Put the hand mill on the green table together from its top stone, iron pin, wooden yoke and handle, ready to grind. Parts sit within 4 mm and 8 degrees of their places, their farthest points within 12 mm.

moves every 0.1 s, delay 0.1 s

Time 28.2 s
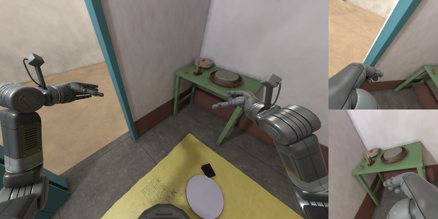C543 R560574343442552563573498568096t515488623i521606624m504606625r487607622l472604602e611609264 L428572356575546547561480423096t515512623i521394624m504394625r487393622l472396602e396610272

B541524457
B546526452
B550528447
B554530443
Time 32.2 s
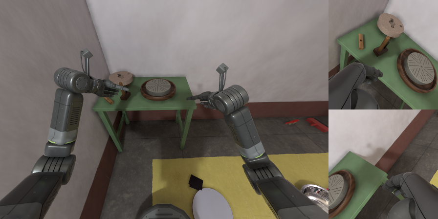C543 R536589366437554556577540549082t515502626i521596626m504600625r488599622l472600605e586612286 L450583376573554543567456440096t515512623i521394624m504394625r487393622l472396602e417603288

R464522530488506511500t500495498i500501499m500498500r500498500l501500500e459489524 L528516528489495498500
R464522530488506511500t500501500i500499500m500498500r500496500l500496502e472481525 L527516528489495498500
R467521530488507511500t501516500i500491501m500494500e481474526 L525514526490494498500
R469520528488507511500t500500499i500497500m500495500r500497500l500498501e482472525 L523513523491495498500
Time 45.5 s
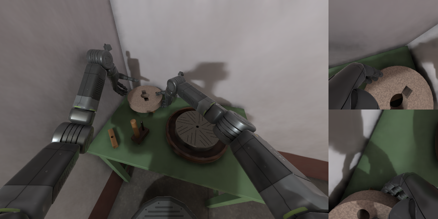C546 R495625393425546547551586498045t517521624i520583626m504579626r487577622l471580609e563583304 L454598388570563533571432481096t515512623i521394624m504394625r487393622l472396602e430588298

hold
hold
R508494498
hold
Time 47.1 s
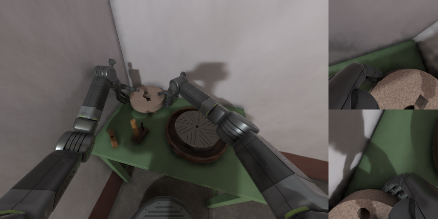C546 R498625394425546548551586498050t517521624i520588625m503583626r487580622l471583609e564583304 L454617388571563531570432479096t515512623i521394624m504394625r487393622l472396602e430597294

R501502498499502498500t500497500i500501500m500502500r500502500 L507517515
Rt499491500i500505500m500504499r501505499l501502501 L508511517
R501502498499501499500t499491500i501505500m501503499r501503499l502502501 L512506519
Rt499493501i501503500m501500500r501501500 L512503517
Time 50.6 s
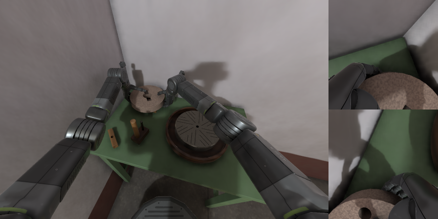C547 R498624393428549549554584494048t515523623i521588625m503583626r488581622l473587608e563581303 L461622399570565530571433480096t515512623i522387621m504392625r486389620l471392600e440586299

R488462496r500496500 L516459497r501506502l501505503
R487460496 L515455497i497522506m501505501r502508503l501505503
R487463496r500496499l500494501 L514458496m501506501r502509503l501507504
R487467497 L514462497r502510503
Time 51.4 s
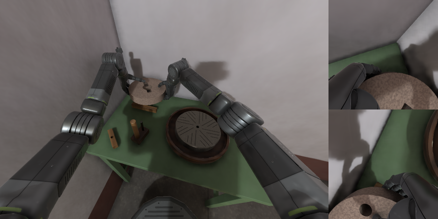C547 R498607393428549549554584495048t517527623i522593625m504586626r487585621l473590607e565573305 L461605398570565530571432480096t515512623i522387621m503391625r487390620l472394601e440579302

R487478496 L515472497m502508501r503513504l501507504
R487481496 L515477497r503514504l501508504
L515480498i497521506m502508501
Lr503514503
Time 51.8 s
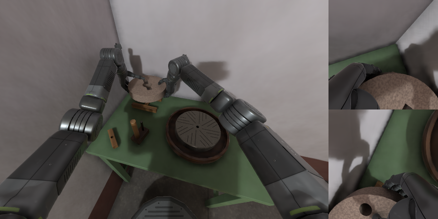C547 R498603393428549549554584495048t517527623i522593625m504586626r487585621l473590607e565572306 L461601398570565529571432480096t515512623i522389622m504393625r487392621l472395602e440577302

Lr503513503
Ll500505503
Li496519505
hold
Ll500506503
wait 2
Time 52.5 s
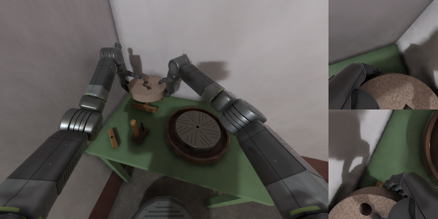C547 R498604393428549549554584495048t518527623i522594625m504586626r487585621l473590607e565572306 L461601398570565529571432480096t515512623i522389622m504394625r487393621l472396602e440577302

hold
Ll501507504
Li496520505
hold
Ll501506503
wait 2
Li495520505l500506503
Lr503512504
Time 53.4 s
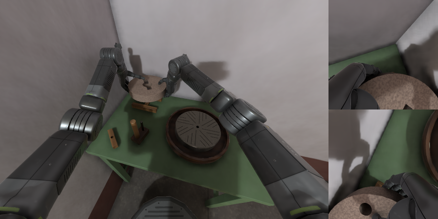C547 R498604393428549549554584495048t518527623i522594625m504586626r487585621l473590607e565572306 L461601398570565530571432480096t515512623i521389622m504394625r487392622l472396602e440577302

Ll500507503
Ll501506503
hold
Lr503514503l501504502
Ll501506503
hold
Lm502506501r503514503
B495501496
B483502487
L516482495 B469504474
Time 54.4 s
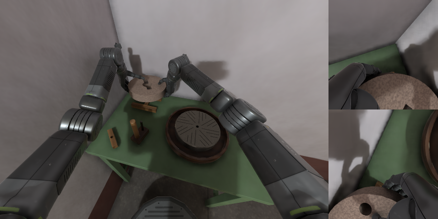C547 R498604393428549549554584494048t518527623i522594625m504586626r487585621l473590607e565571304 L461602398570565529571432480096t515512623i521389622m504393625r487393621l472396602e440577300

R488484491 Ll500507503 B456506464
B446507456
Ll501508503 B441508453
Ll501506503 B441508452
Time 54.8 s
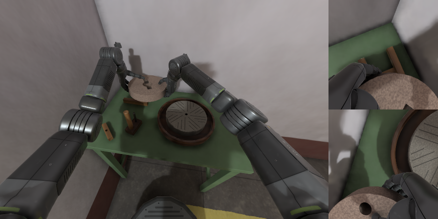C547 R498603393428549549554584495048t518528623i522594625m504586626r487585621l473590607e566572306 L461600398570565530571432480096t515512623i521389622m504394625r487393621l472397602e440578303

Ll501506503 B445508455
Ll501510505 B453507461
Ll501508504 B464506470
Ll501509504 B477503481
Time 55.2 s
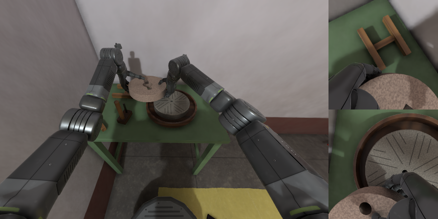C546 R498603394428549549554584495048t519528623i522594625m504586626r487585621l473590607e564572307 L461601399570565530571432480096t515512623i521389622m504394625r487394622l472397603e440577304

Ll501510504 B491501492
Li497520505
Lr503512503
Ll502508503
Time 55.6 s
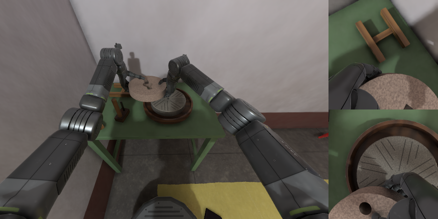C547 R498604394428549549554584494048t519528623i522595625m504587626r487585621l473590607e564571305 L461602399570565529571432480096t515512623i521389622m504394626r488394622l472398603e440577302

hold
Lr503511503
Lm502505500l501507503
hold
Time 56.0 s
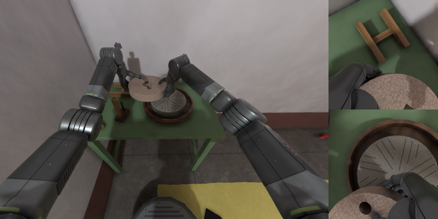C547 R498603393428549549554584494048t519528623i522595625m504587626r487585621l473590607e565572306 L461601398570565530571432480096t515512623i521389622m504394626r488394622l472398603e440578303

hold
hold
Lr502511503
hold
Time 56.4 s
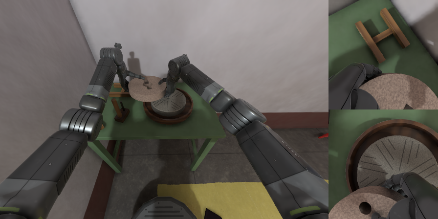C547 R498604393428549549554584494048t519528623i522595625m504587626r487585621l473590607e565572305 L461601398570565530571432480096t515512623i521389622m504394625r488393622l472398603e440577302

hold
Lm503505500
hold
hold
Lr502511502
Lm502504501
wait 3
Lr502510503
hold
Lr502509503
Lm502505500
Ll501511505
Ll501508503
hold
Lm502505501l501509504
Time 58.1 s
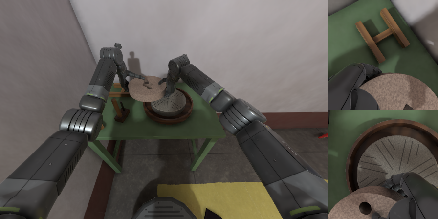C547 R498604393428549549554584494048t519528623i522595625m504587626r487585621l473590607e565572306 L461601398570565530571432480096t515512623i521389622m504393625r487393622l472397603e440578302

Lr502511503l501511505
Ll501507503
Ll501509504
Lm502506501
Ll501511505
Li497520506l501509504
Ll502510504
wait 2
R490487495501498502500 L520484494502499499500m501506500
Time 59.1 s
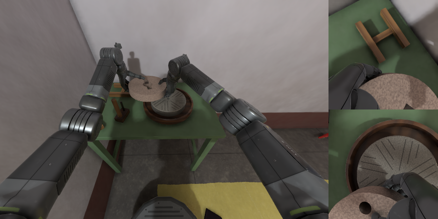C547 R498604393428549549554584494048t519528623i522595625m504587626r487585621l473589608e565572306 L461601398570565530571432480096t515512623i521389622m504393625r487393622l472398603e440578302

R496488493501496502500 L525484490502497499500
R502488492501494501500 L531485486502496499500
R504488491501493501500 L533485484502495499500
R507488490501492502500 L536485482502494499500e504510496
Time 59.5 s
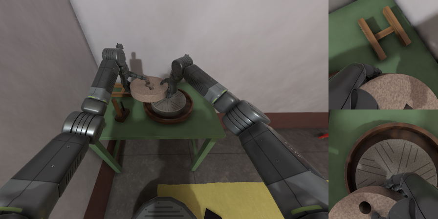C547 R502604392426549546554584497047t520528623i522595625m504587626r487585621l473589608e571573305 L465601395569565533572433483096t515512623i521389622m504394625r487393622l472398603e442583301

R509489488501490502500 L538485479502492499500e501509497
R513489487501489501500 L542486476502491498500r502510502l501510504e499508497
R515489486501488501500 L544486475502490498500e499505497
R516489485500488502500 L545486473502490498500m502505501e499501499
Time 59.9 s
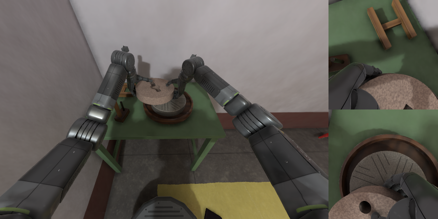C547 R512604389421549537554584503047t520529623i522595625m504587626r487585621l473589608e581575302 L475601388564565541573433492096t515512623i521389622m504394625r487394622l472398603e441588299

R515490484500488502500 L545486473502491499500e499498501
R512490484501489501500 L543487474502491499500l501510504e499496502
R509490485501489501500 L540488476502492498500i498519505r502509502e504496502
R506490485500490502500 L536488478502493498500e509499501
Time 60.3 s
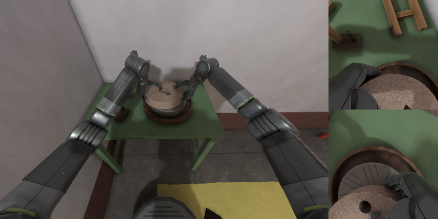C547 R523604384417549526553584511047t521529623i522596624m504587626r487585621l473589608e590577299 L487601379557565550574433503096t515512623i521390622m504393625r487394621l472397603e440589299

R504491486500491502500 L535488479502494498500r502509503l501512505
R502494487501492501500 L532491482502495498500l501510504
R499496488501493501500 L529493485502495498500r502508503l501512505
R495500490500494501500 L524497489
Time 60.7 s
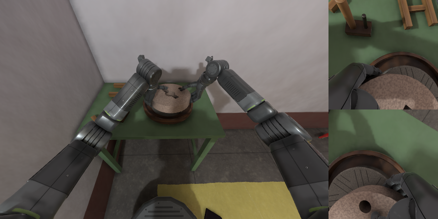C547 R531605380415549517552584516047t521529623i522596624m504587626r487585621l473589608e595578296 L494603372552565555574433509096t515512623i521390622m504393625r487393621l472397603e445592298

R491502492500495502500 L520498492502498498500l502510504
R488501494 L516498496m503506500
R486499495 L514496498
R485495495 L513492499r502510502l502510504
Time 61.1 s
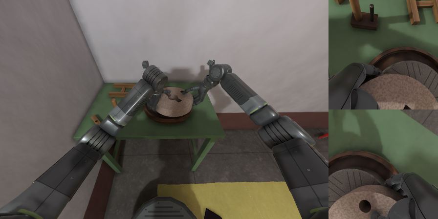C547 R533610379414549514551584517047t521529623i522596624m504587626r487585621l473589608e596581295 L497607369550565557574433512096t515512623i522390622m504393625r488392622l473397602e446595296

Ll501513505
Li497519505m502507501l502510504
Ll501513505
Ll502510504
Ll501513505
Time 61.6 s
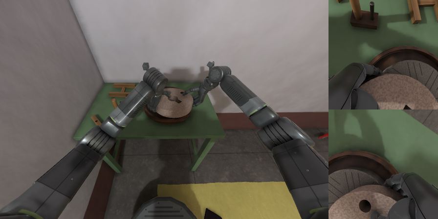C547 R533611379414549514551584517047t522530623i522596624m504587626r487585621l473589608e596581295 L497608369550565557574433512096t515512623i521390622m504394625r487394621l473397603e446595296

Li496519505l502509504
Lr502509503l501512505
Lm502507501l502510504
hold
Lm502508501
Ll502510504
Ll502513505
Ll502510504
Ll501513505
Ll502510504
Ll502513505
Lm502508500r501510502l502510504
Ll502512505
Ll502510504
Ll502512505
Lm502508501l502510504
R485491496 L513488499
R485496496 L513493500
R485501496 L512498500
R485503497 L511501500
R486502497 L510501499r502508503
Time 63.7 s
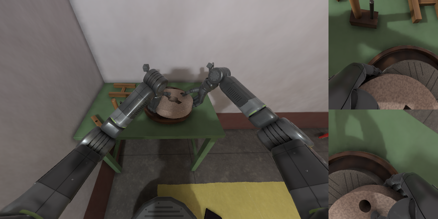C547 R533614379414549514551584517047t521529623i522596624m504587626r487585621l473589608e596582295 L497611370550565557574433512096t515512623i521390622m504394625r487394621l473397603e446597295

R489501497 L507500498
R491504498 L504499498
R493503499 L501499498i496517504
R495500499t500513496i499485500m500490498r501497500l500495501 L500497497l503509503e490500499
